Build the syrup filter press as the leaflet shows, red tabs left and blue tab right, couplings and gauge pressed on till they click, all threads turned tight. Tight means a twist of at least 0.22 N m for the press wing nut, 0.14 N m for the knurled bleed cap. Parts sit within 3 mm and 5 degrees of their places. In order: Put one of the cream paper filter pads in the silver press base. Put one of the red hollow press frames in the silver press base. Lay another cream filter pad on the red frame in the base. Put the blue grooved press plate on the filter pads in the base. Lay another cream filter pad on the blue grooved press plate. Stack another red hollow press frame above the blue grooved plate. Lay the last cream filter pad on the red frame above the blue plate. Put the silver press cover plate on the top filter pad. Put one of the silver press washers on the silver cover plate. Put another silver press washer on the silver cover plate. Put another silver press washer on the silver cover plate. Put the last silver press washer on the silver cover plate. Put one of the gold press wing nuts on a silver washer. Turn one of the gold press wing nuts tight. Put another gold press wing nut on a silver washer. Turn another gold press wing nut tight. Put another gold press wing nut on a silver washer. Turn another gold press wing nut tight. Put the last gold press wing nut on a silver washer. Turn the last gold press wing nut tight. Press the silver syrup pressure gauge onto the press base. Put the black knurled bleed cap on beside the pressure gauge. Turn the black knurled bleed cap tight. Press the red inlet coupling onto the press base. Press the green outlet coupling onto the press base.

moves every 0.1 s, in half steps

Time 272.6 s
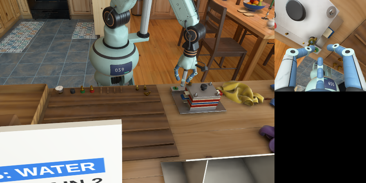C539 R565642450500600500402500478039t500476645i525515647m475514647e517518489

R533502492t500496502
R526502481t500494502
R519502470t500491503
R504504464t500492502
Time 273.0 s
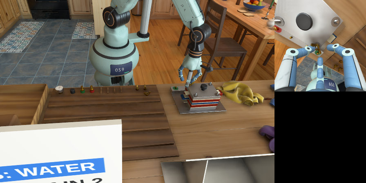C539 R570641447500600500403500477040t500475646i525515647m475514647e519521487

R490506466t500493502
R478502479
R470500491
R468500507t500503500
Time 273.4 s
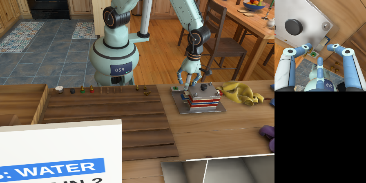C539 R566642442500600500403500477047t500464648i525515647m475514647e518521485

R473500520t500506499
R484502533t500507498
R496502544t500507498
R511500543
